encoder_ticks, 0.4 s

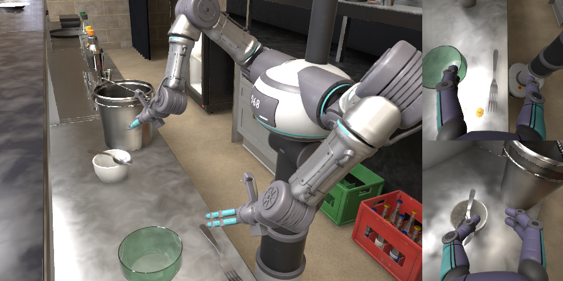R joints 135 0 16 115 -95 -62 -128, 368 -239 1019, 40 -71 -58, -80 -58 17, 32, tips 0 -22 96, 8 21 97, -8 21 97. L joints 145 44 -9 121 28 -36 -61, 274 184 988, 12 -74 -66, -99 -1 -17, 83, tips 0 50 96, 8 -49 97, -8 -49 97. Torso joints 379. Camera 522 643 1421, -35 -81 -46, -92 39 1
3582,2045,2235,3359,966,1343,588,32,0,-22,96,8,21,97,-8,21,97,3703,2547,1950,3425,2369,1644,1356,83,0,50,96,8,-49,97,-8,-49,97,379

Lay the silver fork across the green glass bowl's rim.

3582,2045,2235,3359,966,1343,589,32,0,-22,95,8,21,96,-8,21,97,3556,2590,2053,3397,2378,1720,1308,70,0,40,96,8,-39,97,-8,-39,97,379
